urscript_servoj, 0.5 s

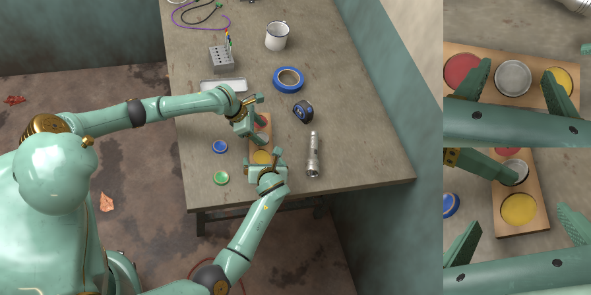R joints 82 -1 -58 50 -117 63 -55, 688 116 42, 25 74 -62, 95 -32 1, 100. L joints 66 28 -33 84 71 -89 -149, 722 215 49, 61 -26 -75, -38 -92 1, 67. Torso joints 201. Camera 312 -430 1142, 21 49 -85, 94 -33 4
servoj([1.4309, -0.0160, -1.0043, 0.8756, -2.0449, 1.1010, -0.9578]) # right
rq_move(23) # right
servoj([1.1549, 0.4910, -0.5751, 1.4583, 1.2323, -1.5457, -2.5928]) # left
rq_move(100) # left
set_torso([0.201])

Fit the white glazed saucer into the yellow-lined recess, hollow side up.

servoj([1.4022, -0.0339, -1.0037, 0.8318, -2.0369, 1.0595, -0.9814]) # right
rq_move(32) # right
servoj([1.1342, 0.4852, -0.5812, 1.4411, 1.2001, -1.5033, -2.6100]) # left
